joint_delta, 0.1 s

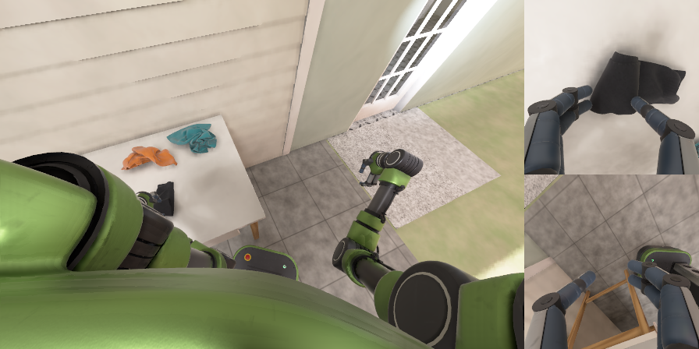R joints 19 12 107 17 -82 156, 561 -349 946, 0 0 -100, -99 -15 0, 45, tips 0 -32 145, 12 31 147, -12 31 147. L joints 77 -16 120 36 -72 129, 234 535 863, 12 6 -99, 88 45 14, 55, tips 0 37 145, 12 -35 146, -12 -35 146. Torso joints 658. Base. Camera 96 14 1645, 47 11 -88, 22 -97 0

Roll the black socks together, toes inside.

R500500500500500500501t500500500i500500500m500500500 L509502463523503447501t500500500i500500500m500500500 B500500500
